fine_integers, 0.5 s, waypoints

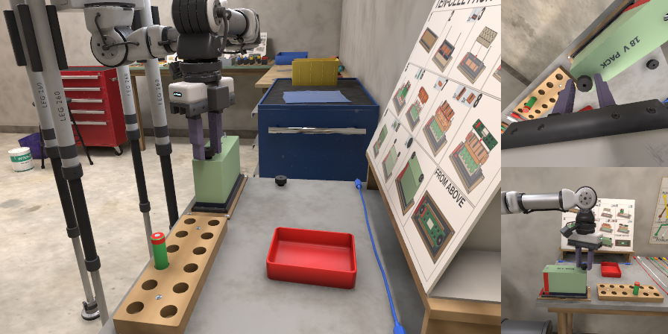R 762 -56 125, 0 0 -100, -23 97 0, 33. Camera 1273 -373 327, -72 59 -37, 64 77 -3
76221,-5586,12533,-3611,31169,-71,3322

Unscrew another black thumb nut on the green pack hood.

76231,-5585,12576,8547,30186,-14,3322
